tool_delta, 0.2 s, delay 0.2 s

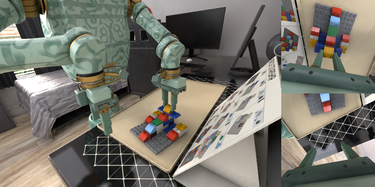R -133 235 327, -1 100 0, 60 1 -80, 80. L 93 274 465, 0 100 0, -59 0 80, 30. Base. Camera 372, -3 42 91, 100 7 0

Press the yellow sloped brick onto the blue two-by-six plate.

R500502501500500500500 L501500500500500500511 B500500500
